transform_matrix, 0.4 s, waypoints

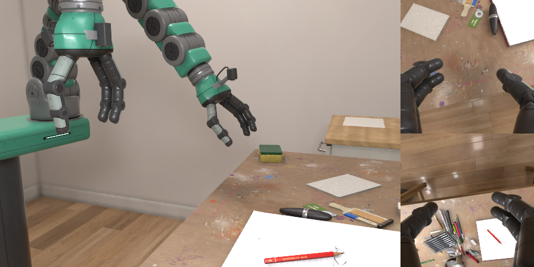R 734 -211 227, 0 0 -100, -11 99 0, 75, tips 0 -51 146, 12 41 147, -12 41 147. L 781 177 137, 60 5 -80, -7 -99 -12, 75, tips 0 51 146, 12 -41 147, -12 -41 147. Camera 1177 -580 319, -54 81 -21, 83 55 -1
right matrix: -0.994 -0.105 0.001 0.734 -0.105 0.994 0.000 -0.211 -0.001 0.000 -1.000 0.227; gripper: 0.075; thumb: 0.000 -0.051 0.146; index: 0.012 0.041 0.147; middle: -0.012 0.041 0.147
left matrix: 0.796 -0.066 0.601 0.781 -0.123 -0.991 0.055 0.177 0.592 -0.118 -0.797 0.137; gripper: 0.075; thumb: 0.000 0.051 0.146; index: 0.012 -0.041 0.147; middle: -0.012 -0.041 0.147

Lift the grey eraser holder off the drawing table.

right matrix: -0.994 -0.105 0.001 0.734 -0.105 0.994 0.001 -0.211 -0.001 0.001 -1.000 0.227; gripper: 0.049; thumb: 0.000 -0.037 0.146; index: 0.012 0.029 0.147; middle: -0.012 0.029 0.147
left matrix: 0.531 -0.115 0.839 0.861 -0.243 -0.970 0.021 0.125 0.811 -0.216 -0.543 0.092; gripper: 0.045; thumb: 0.000 0.036 0.146; index: 0.012 -0.022 0.147; middle: -0.012 -0.022 0.147
